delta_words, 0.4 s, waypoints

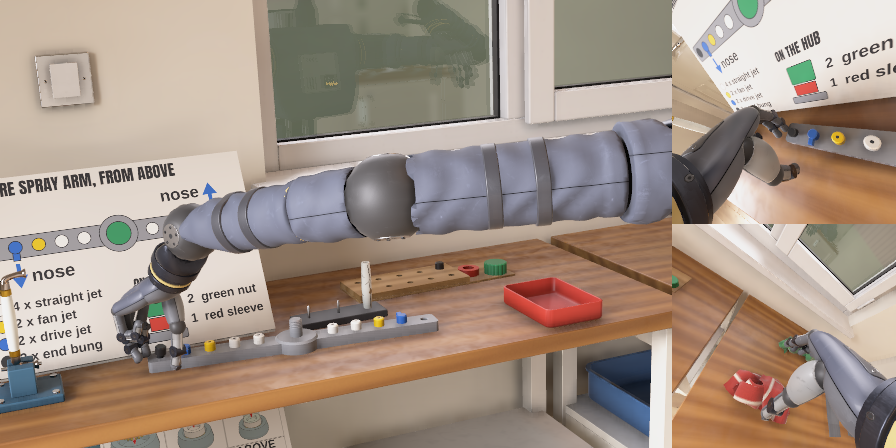R 660 262 1505, 0 100 0, -18 0 98, 96, tips 15 -12 123, 21 106 124, 4 106 125, -13 107 122, -28 104 102. L -277 484 1232, 0 100 0, 81 0 -59, 53, tips 15 -14 124, 24 -83 125, 6 -80 125, -10 -40 66, -22 -38 59. Base. Camera 1314, -1 24 97, 100 6 0

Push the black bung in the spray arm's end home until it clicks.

R down 1 L up 10 away 1 tipaway 0 open 13t500506500i500492500m500495500r500500500l501500499 B500500500
